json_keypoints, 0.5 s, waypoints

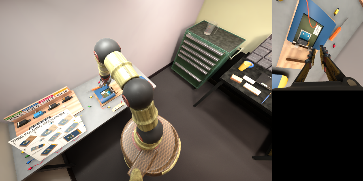R 641 -205 120, 32 -10 -94, 92 27 28, 17. Base. Camera 19 133 1046, 31 -42 -85, -80 -59 0
{"arm": {"points": [602.3, -192.9, 233.2, 624.0, -210.3, 115.0, 657.8, -200.4, 125.5]}, "base": [0.0, 0.0, 0.000]}

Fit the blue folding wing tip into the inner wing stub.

{"arm": {"points": [470.9, -254.6, 240.7, 513.2, -299.7, 136.2, 539.4, -274.7, 142.6]}, "base": [0.1, 0.0, 0.000]}
